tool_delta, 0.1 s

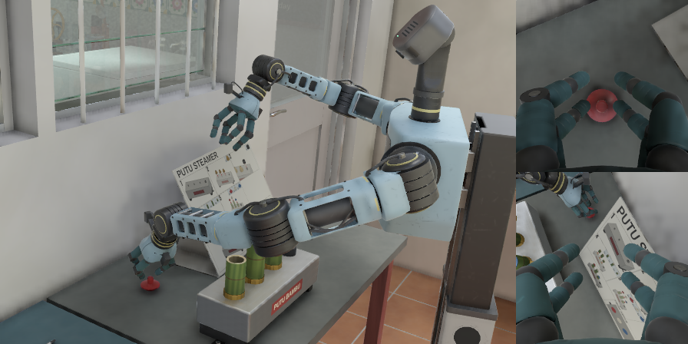R -53 479 1587, -46 82 -35, -60 0 80, 45, tips 19 -31 131, 19 31 130, -19 31 131, -19 -31 131. L -224 771 1406, -32 82 47, 83 0 56, 25, tips 19 21 131, 19 -21 131, -19 -22 131, -19 21 131. Base. Camera 826, 2 33 94, 100 -7 0

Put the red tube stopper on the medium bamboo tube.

R500500500500500500501t500499500i500500500m500500500r500500500 L492500512500500500491t500495500i500505500m500505500r500495500 B500500500
